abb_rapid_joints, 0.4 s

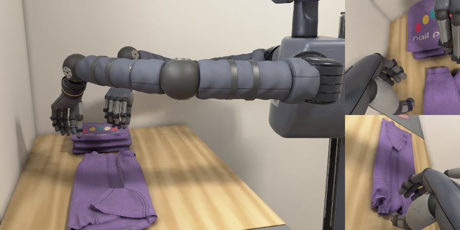R joints 79 23 -67 78 96 -73 -33, 583 -9 917, 1 3 -100, 12 99 3, 38, tips 15 20 124, 21 73 125, 4 74 125, -13 74 122, -27 76 110. L joints 93 18 -91 48 107 -60 -25, 715 80 911, -3 2 -100, -62 78 4, 39, tips 15 -20 124, 21 -74 125, 4 -74 125, -12 -75 122, -28 -77 109. Torso joints 580. Base. Camera 349 1184 1226, 7 -97 -23, -100 -7 -2
T_ROB_R: MoveAbsJ [79.2,23.1,-66.8,77.5,96.0,-72.9,-32.8], vmax, fine, tool0;
T_ROB_R: g_MoveTo 38.1;
T_ROB_R: Set_thumb [15.1,20.1,124.1];
T_ROB_R: Set_index [20.6,73.0,125.2];
T_ROB_R: Set_middle [4.4,73.5,125.4];
T_ROB_R: Set_ring [-12.8,74.4,121.7];
T_ROB_R: Set_little [-27.4,76.3,109.6];
T_ROB_L: MoveAbsJ [93.4,17.7,-91.4,48.1,107.1,-59.8,-24.7], vmax, fine, tool0;
T_ROB_L: g_MoveTo 39.3;
T_ROB_L: Set_thumb [15.2,-19.9,124.1];
T_ROB_L: Set_index [20.9,-73.9,125.1];
T_ROB_L: Set_middle [4.2,-74.5,125.4];
T_ROB_L: Set_ring [-12.3,-74.7,121.7];
T_ROB_L: Set_little [-27.8,-76.7,109.1];
Set_torso [579.9];
Set_base [0.0,0.0,0.0];

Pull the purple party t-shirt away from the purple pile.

T_ROB_R: MoveAbsJ [78.1,26.7,-68.1,85.5,88.4,-66.4,-16.2], vmax, fine, tool0;
T_ROB_R: g_MoveTo 38.3;
T_ROB_R: Set_thumb [15.2,20.4,124.1];
T_ROB_R: Set_index [20.6,73.1,125.1];
T_ROB_R: Set_middle [4.4,73.1,125.4];
T_ROB_R: Set_ring [-12.8,73.9,121.7];
T_ROB_R: Set_little [-27.3,76.0,109.6];
T_ROB_L: MoveAbsJ [96.2,15.7,-98.5,51.9,101.6,-54.8,-4.0], vmax, fine, tool0;
T_ROB_L: g_MoveTo 39.8;
T_ROB_L: Set_thumb [15.4,-19.6,124.1];
T_ROB_L: Set_index [20.9,-73.7,125.1];
T_ROB_L: Set_middle [4.2,-74.4,125.4];
T_ROB_L: Set_ring [-12.3,-74.6,121.7];
T_ROB_L: Set_little [-27.7,-76.5,109.1];
Set_torso [577.0];
Set_base [0.1,0.0,0.0];
